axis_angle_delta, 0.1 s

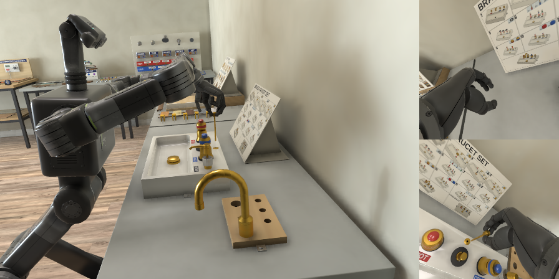R 479 147 225, 1 0 -100, 100 -1 1, 7, tips 15 35 125, 24 58 126, 6 56 125, -10 43 56, -22 42 51. L 463 542 150, 0 0 -100, -92 -39 0, 29, tips 15 -25 125, 23 -69 125, 7 -69 125, -10 -40 66, -21 -39 60. Base. Camera 367 -1003 519, 7 94 -33, 99 -10 -6

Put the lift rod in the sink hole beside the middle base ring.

right position: 0.0 0.0 -0.2; gripper: 0.0; thumb: 0.2 1.0 -0.3; index: -0.1 -0.7 -0.2; middle: 0.0 -0.3 -0.1; ring: 0.0 -0.1 0.1; little: 0.0 0.0 0.0
left position: 0.0 0.0 0.0; gripper: 2.9; thumb: 0.0 0.0 0.0; index: 0.0 0.1 0.0; middle: 0.0 0.1 0.0; ring: 0.0 -0.1 -0.1; little: 0.0 0.0 0.0
base: 0.0 0.0 0.0
